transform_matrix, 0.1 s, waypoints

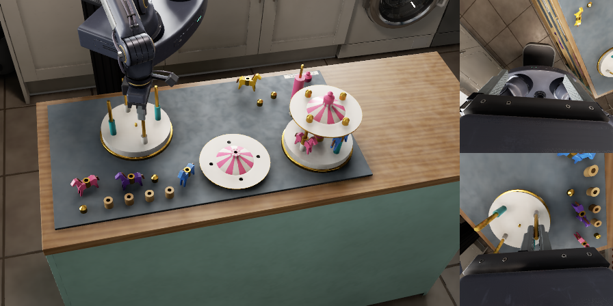R 303 -526 159, -1 -1 -100, 35 -94 0, 9. L 304 54 423, 0 0 -100, 0 -100 0, 110. Base. Camera 919 -1418 1276, -24 60 -76, 90 42 6
right matrix: 0.937 0.349 -0.009 0.303 0.349 -0.937 -0.005 -0.526 -0.011 0.002 -1.000 0.159; gripper: 0.009
left matrix: 1.000 0.000 -0.002 0.304 0.000 -1.000 0.001 0.054 -0.002 -0.001 -1.000 0.423; gripper: 0.110
base: 0.000 0.000 0.000

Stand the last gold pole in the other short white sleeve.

right matrix: 0.938 0.345 -0.008 0.303 0.345 -0.939 -0.004 -0.526 -0.009 0.001 -1.000 0.151; gripper: 0.000
left matrix: 1.000 0.000 -0.001 0.304 0.000 -1.000 0.000 0.055 -0.001 0.000 -1.000 0.423
base: 0.000 0.000 0.001
